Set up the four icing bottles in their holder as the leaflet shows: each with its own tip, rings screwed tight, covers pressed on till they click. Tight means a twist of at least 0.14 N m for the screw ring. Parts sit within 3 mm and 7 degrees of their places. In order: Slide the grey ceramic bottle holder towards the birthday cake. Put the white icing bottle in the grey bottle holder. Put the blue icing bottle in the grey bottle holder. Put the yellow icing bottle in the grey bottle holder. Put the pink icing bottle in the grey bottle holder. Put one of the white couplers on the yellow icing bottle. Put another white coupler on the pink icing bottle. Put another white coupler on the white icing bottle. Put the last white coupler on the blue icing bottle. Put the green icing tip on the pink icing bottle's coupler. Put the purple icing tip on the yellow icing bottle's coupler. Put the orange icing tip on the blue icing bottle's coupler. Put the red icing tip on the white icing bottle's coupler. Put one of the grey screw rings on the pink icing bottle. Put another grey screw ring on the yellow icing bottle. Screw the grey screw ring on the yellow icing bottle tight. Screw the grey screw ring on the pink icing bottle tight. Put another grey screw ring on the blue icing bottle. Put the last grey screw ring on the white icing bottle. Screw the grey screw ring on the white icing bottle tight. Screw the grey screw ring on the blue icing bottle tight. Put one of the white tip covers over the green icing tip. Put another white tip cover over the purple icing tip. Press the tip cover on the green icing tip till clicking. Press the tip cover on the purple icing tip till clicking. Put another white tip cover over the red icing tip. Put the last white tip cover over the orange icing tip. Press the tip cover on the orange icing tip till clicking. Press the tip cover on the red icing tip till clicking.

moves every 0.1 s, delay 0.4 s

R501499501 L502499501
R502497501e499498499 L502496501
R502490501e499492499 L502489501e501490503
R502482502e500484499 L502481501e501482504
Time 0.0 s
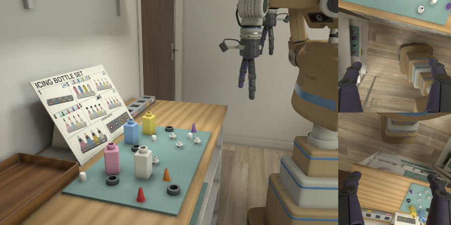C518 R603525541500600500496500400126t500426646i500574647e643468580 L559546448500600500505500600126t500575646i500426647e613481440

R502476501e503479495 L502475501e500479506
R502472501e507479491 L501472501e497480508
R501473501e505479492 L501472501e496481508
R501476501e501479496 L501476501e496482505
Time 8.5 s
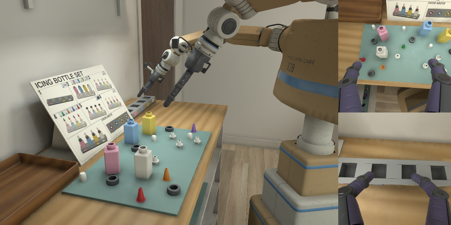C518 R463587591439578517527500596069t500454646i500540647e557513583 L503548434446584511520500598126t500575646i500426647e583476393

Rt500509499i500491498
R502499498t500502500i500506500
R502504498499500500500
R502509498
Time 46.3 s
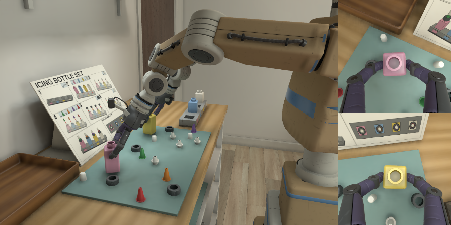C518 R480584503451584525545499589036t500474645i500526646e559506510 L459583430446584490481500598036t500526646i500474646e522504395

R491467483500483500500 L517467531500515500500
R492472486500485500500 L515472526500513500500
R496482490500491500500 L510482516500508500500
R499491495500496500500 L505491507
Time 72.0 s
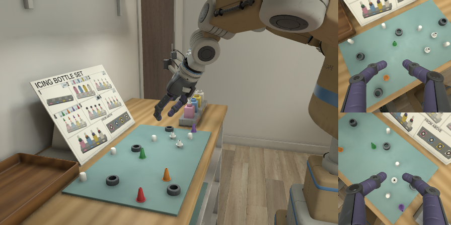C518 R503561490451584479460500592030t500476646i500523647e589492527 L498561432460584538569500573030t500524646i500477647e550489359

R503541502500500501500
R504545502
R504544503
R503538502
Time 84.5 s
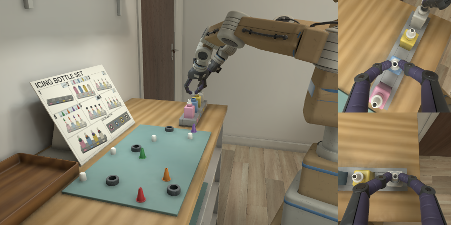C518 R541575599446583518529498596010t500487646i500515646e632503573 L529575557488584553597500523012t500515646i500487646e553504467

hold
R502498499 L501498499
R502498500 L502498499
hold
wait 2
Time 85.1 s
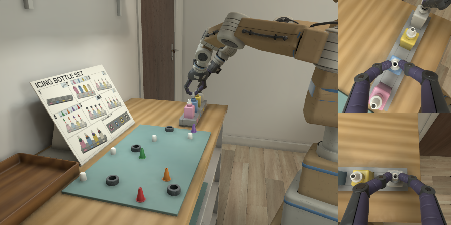C518 R541575599446583518529498596010t500487646i500515646e632503573 L529575557488584553597500523012t500515646i500487646e553504467

hold
R502499498 L501499498
R502500498 L501500498
R502502499 L501502498
R502503499 L501503498
R502503499 L501504498
R502503498 L501504497
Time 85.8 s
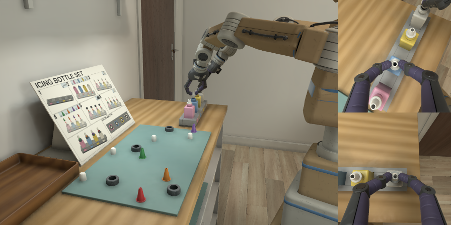C518 R541575599446582518529498596010t500487646i500515646e632503573 L529575557488584553597500523012t500515646i500487646e553504467

R501503498 L501503497
R501503498 L501502498
L501501498
hold
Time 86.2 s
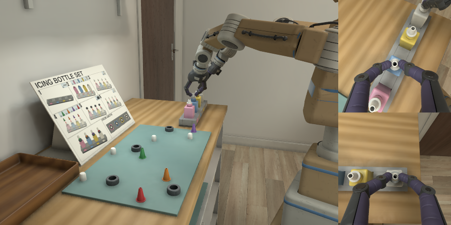C518 R541577600446583518529498596010t500487646i500515646e632504574 L529577557488584553597500523012t500515646i500487646e553505467

R502499499
hold
Ri500497499 Li500503499
R502498499t500501500i500499500 Lt500499500i500501500
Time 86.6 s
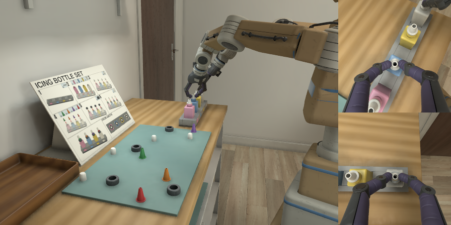C518 R541578600446582518529498596010t500487646i500515646e632505573 L529578557488584553597500523012t500515646i500487646e553506467

Rt500499500i500501500 L501498498t500501500i500499500
Rt500496500i500504500 Lt500504500i500496500
R501496498t500493500i500506500 L501495498t500506500i500494500
R501489498t500489500i500509500 L501485498t500508500i500491500
R503481497500501500500t500492500i500506500 L499476495500498500500
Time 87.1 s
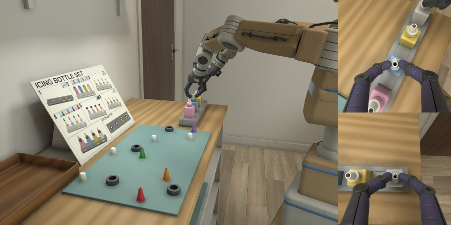C518 R541578600446583518529498596012t500487646i500515647e632505574 L529578557488584553597500523013t500516646i500486646e553506467

R509476491500503500500t500496500i500503500 L491475488500492500500t500503500
R514477485500505500500 L484479482500487500500
R519482480500507500500 L482486480500484500500
R522488476499508499500 L481491480500483500500
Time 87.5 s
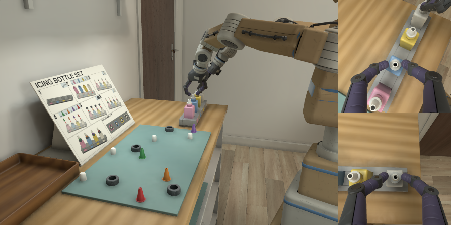C518 R541574599446582518530499596030t500477646i500523647e633502574 L528573557487584553597500524029t500523646i500478646e553502466

R524491475499508499500 L480492480500484501500
R523492476499509499500 L481492480500484501500
R523492475499509499500 L480492479500483500500
R524492475499509499500 L480492479499483500500
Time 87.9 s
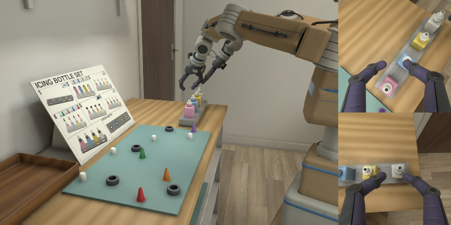C518 R549567591448582523539499592031t500476646i500524647e639494577 L520567549476584549589499545031t500524646i500477646e550498462

R523492475499509499500 L481492480499484500500
R522492476499509498500 L482492481500484500500
R519493479500507498500 L484494483500486500500
R515495484500505499500 L489495488500490501500
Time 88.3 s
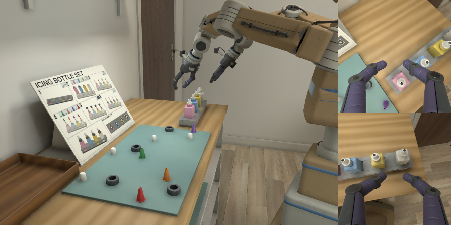C518 R559564581452583528550500586031t500476646i500524647e642488577 L510564541464584541575500566031t500524646i500476646e549496459

R508497491 L495497493500495501500
hold
hold
hold
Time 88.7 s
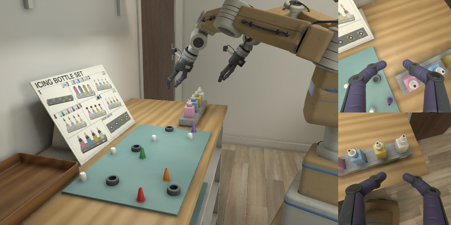C518 R567561573455583533559500581031t500476646i500524647e641485575 L503561534457584534561500579031t500524646i500476646e549495459

R501499499500501500500
hold
B500503505
B498511518
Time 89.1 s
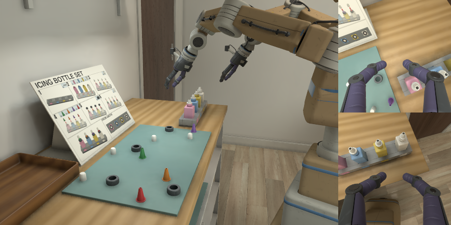C518 R567561572456584533559500580031t500476646i500524647e641484574 L502561534456584533560500580031t500524646i500476646e549495459

B497521534
B495530548
B494537560
B493539564
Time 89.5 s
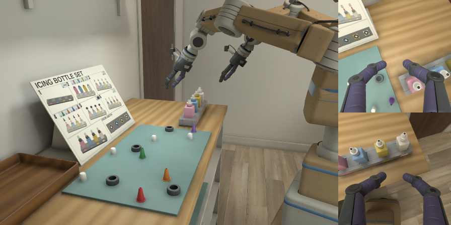C518 R562562567455584531557500582031t500476646i500524647e637484572 L499561526455584531557500582031t500524646i500477646e548495455

B493538562
B494534557
B495528546
B497519531
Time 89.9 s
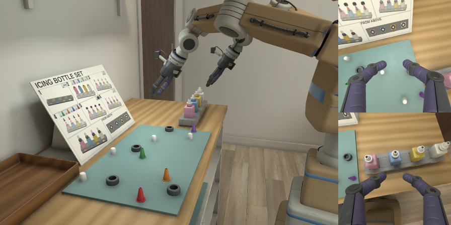C518 R541561538451584524544500590031t500476646i500524647e613484554 L485562488451584524543500590031t500524646i500476646e545495424

R502499502 B499508513
hold
L502498503
hold
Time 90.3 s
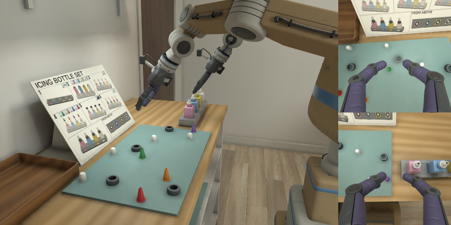C518 R527561511448584518531499595031t500476646i500524647e596484538 L478561453448584517531499595031t500524646i500476646e547495399

hold
hold
hold
hold
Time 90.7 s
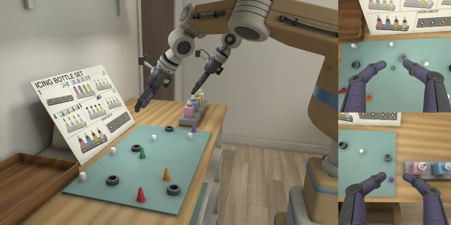C518 R526561511448584517530500595031t500476646i500524647e595484537 L478561454448584517530500595031t500524646i500476646e547495398

R501510499 L502510498
R501522498 L502522497
R501532497 L502533496
R501539497500499500500 L503539496
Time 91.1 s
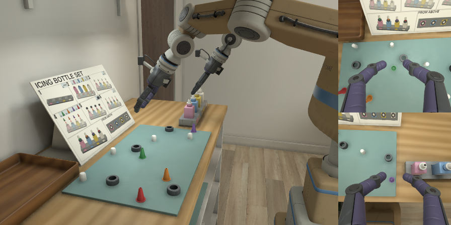C518 R526561511448584517530500595031t500476646i500524647e595484537 L478561454448584517530500595031t500524646i500476646e547495398

R501542496 L503542496500499500500
R502541497 L503541496
R502536497 L503536496
R501525498 L502525498
